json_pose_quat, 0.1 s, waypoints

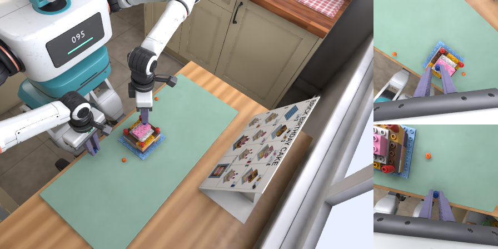R 310 -171 45, 0 0 -100, 6 -100 0, 14. L 391 9 123, 0 0 -100, 66 -75 0, 23. Base. Camera 723 -365 866, -22 50 -84, 82 56 12
{"right": {"position": [0.310, -0.171, 0.045], "rotation": [0.001, 1.000, 0.031, 0.000], "gripper": 0.014}, "left": {"position": [0.391, 0.009, 0.123], "rotation": [0.002, 0.935, 0.353, 0.000], "gripper": 0.023}, "base": [0.000, 0.000, 0.000]}

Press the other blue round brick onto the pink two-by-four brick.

{"right": {"position": [0.346, -0.123, 0.092], "rotation": [0.002, 0.986, 0.168, -0.001], "gripper": 0.000}, "left": {"position": [0.354, 0.095, 0.103], "rotation": [0.000, 0.953, 0.303, 0.002], "gripper": 0.030}}
